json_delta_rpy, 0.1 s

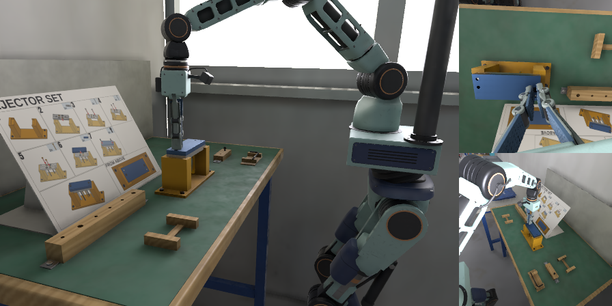R 525 341 137, 0 1 -100, -34 94 1, 8. Base. Camera 98 1122 346, 33 -91 -26, -94 -34 2

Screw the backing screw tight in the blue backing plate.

{"arm": {"rotation": {"roll": 0.0, "pitch": 0.1, "yaw": -12.0}, "grip": 0.00}}
